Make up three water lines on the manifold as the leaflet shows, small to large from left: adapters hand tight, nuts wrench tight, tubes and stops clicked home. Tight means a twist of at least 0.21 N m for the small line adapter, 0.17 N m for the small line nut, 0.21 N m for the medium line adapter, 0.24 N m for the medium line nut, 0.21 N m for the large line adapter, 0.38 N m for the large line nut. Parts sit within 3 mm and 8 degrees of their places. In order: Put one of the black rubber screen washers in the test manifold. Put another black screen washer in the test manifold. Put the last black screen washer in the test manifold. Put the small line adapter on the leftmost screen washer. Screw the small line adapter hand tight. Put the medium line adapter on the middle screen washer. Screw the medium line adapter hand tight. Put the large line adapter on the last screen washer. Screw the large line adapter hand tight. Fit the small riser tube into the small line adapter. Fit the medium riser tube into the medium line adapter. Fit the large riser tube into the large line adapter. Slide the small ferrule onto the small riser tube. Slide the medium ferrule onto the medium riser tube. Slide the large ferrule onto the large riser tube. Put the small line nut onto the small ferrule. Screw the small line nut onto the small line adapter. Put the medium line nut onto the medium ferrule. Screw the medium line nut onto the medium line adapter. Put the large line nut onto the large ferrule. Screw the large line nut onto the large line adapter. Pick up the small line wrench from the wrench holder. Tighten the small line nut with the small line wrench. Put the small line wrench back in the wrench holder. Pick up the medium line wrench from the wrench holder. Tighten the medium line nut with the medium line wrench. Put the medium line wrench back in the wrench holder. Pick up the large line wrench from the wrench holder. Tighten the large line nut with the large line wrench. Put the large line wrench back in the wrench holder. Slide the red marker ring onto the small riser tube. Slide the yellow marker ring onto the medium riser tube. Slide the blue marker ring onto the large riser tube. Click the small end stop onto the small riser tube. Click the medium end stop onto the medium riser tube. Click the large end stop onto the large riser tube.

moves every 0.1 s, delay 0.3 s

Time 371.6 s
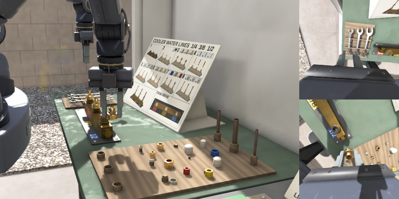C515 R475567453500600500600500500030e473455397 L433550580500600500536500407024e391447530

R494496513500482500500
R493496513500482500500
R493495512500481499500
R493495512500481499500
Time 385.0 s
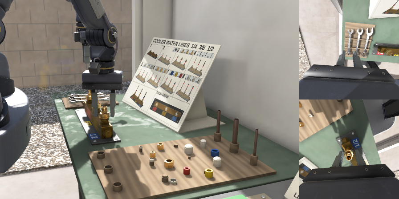C515 R467573471500600500400500500037e445450432 L433550580500600500536500407024e391447530

R499499499500444500500
R499499499500443500500
R499499499500443501500
R500499498500445501500e524507485
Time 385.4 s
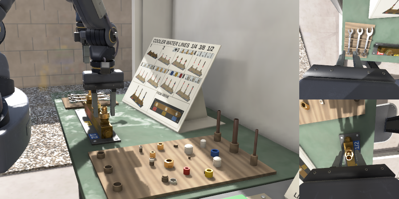C515 R467573471500600500409500459037e449450430 L433550580500600500536500407024e391447530

R500499499501444500500
R500500499500445500500
R499500499500445500500
R499500499500444500500
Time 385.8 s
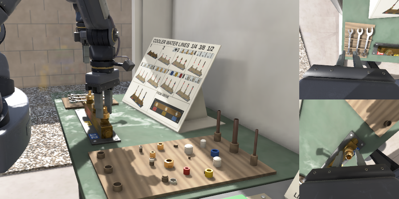C515 R467573471500600500471500404037e458452424 L433550580500600500536500407024e391447530

R499499499500443500500
R500499499500443500500e520513488
R500500499500444500500
R500500498500444500500
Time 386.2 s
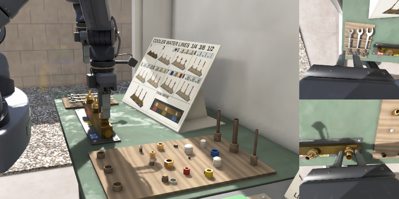C515 R467573471500600500550500413037e465455419 L433550580500600500536500407024e391447530

R499499499500443500500
R499500499500443500500
R499500499500444500500
R499500499500445500500e515515490
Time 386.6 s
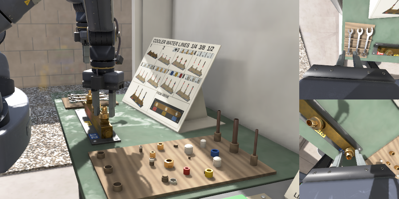C515 R468573471500600500598500478037e473460415 L433550580500600500536500407024e391447530

R499499499500445500500
R500500498500444500500
R500499499500444500500
R499500499500445500500
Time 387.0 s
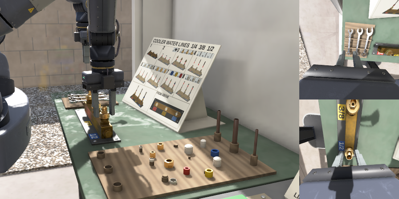C515 R467573471500600500581500558037e479466411 L433550580500600499536500407024e391447530

R499499499500445500500
R500499499500443500500e512516492
R500500499501444500500
R500500499501457500500
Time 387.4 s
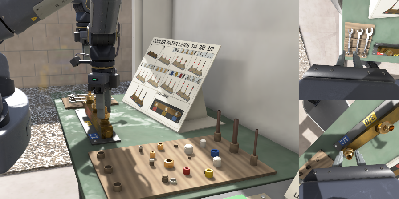C515 R467573471500600500512500599037e483471408 L433550580500600500536500407024e391447530

R499500499500477500500
hold
hold
hold
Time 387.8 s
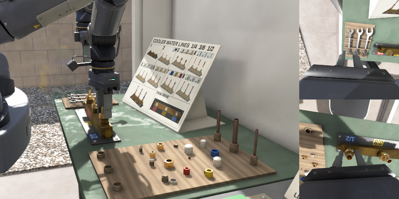C515 R468573471500600500440500580037e487477405 L433550580500600500536500407024e391447530

R499499498500501500463
hold
hold
hold
hold
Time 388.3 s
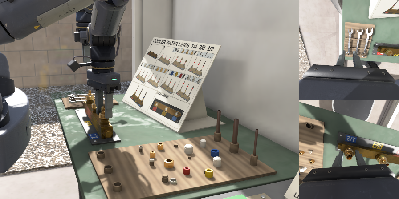C515 R467573471500600500436500577037e488477405 L433550580500600500536500407024e391447530

hold
R500500499500512500500
R500500499500534500500
R500500499500550500500
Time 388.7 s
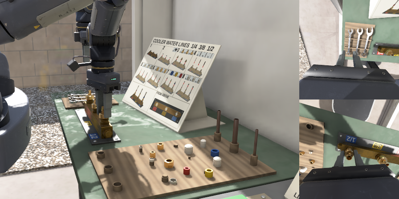C515 R467573471500600500436500577029e487477405 L433550580500600500536500407024e391447530

R500500499500555500500e492489505
R500500499500556499500
R500500498500556499500
R500500498500556500500e491489506
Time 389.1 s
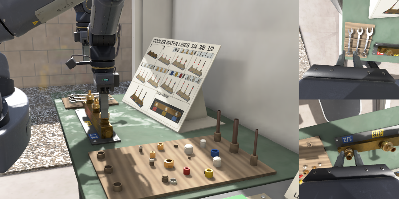C515 R467573471500600500484500599029e485473407 L432550580500600500536500407024e391447531

R500500498500556500500
R500500498500557500500
R500500498499556500500
R500500498499557500500e488489509
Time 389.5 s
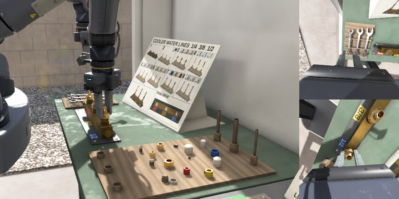C515 R467573472500600500562500578029e481468409 L433550580500600500536500407024e391447530

R499500497499556500500
R499500497500557500500
R499500497499556500500
R499500497499555500500
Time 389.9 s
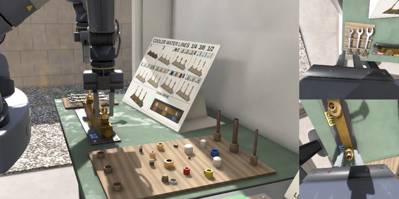C515 R467573472500600500600500507029e476463413 L433550580500600500536500407024e391447530

R499500497499557500500e486491511
R498500498500556500500
R498500498500556500500
R498500498500556500500
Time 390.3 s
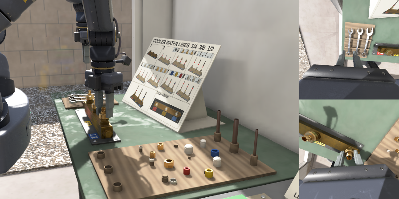C515 R468573472500600500572500431029e469458417 L433550580500600500536500407024e391447530

R498500498500556500500
R498500498500557501500
R498500498500557501500e484495512
R498500499500556500500
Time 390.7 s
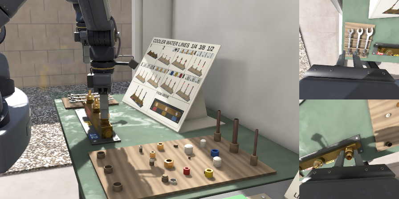C515 R468573471500600500498500400029e462454422 L433550580500600500536500407024e391447530

R498500499499556500500
R498500499499555500500
R499500499500555500500e482499512
R499499499500543500515
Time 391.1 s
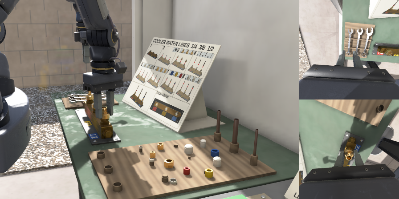C515 R468573471500600500424500435029e454451427 L433550580500600500536500407024e391447530

R499499499500522500508
hold
hold
hold
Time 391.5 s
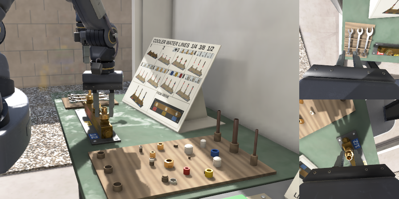C515 R467573471500600500400500498029e446450432 L433550580500600499536500407024e391447530

hold
R500500499500487500500
R500500499500465500500
R500499499501450500500
